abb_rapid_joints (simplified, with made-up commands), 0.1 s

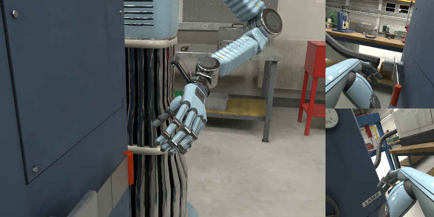R joints -52 71 -29 115 81 51 36, 206 -357 848, 54 66 -53, 77 -63 0, 108, tips 16 23 126, 25 155 127, 7 155 127, -11 156 122, -28 156 103. L joints -16 44 -29 112 -42 -23 133, 404 201 791, 33 -67 -67, -91 -42 -3, 108, tips 16 -23 126, 25 -155 127, 7 -155 127, -11 -156 122, -28 -156 103. Torso joints 436. Camera 1041 413 1060, -91 -29 -30, -31 95 1
T_ROB_R: MoveAbsJ [-51.5,71.4,-28.6,115.3,81.0,51.1,35.6], v10, fine, tool0;
T_ROB_R: g_MoveTo 108.0;
T_ROB_R: Set_thumb [16.1,22.8,126.3];
T_ROB_R: Set_index [24.9,155.3,127.3];
T_ROB_R: Set_middle [6.5,155.1,127.3];
T_ROB_R: Set_ring [-11.4,155.8,122.5];
T_ROB_R: Set_little [-28.0,155.9,103.0];
T_ROB_L: MoveAbsJ [-16.4,44.0,-28.6,112.0,-41.9,-23.0,133.1], v10, fine, tool0;
T_ROB_L: g_MoveTo 108.0;
T_ROB_L: Set_thumb [16.1,-22.9,126.3];
T_ROB_L: Set_index [24.9,-155.2,127.3];
T_ROB_L: Set_middle [6.5,-155.1,127.3];
T_ROB_L: Set_ring [-11.4,-155.8,122.4];
T_ROB_L: Set_little [-28.0,-155.7,103.1];
Set_torso [435.6];

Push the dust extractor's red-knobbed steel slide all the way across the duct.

T_ROB_L: MoveAbsJ [-14.8,45.8,-30.1,106.5,-45.6,-13.0,135.0], v300, fine, tool0;
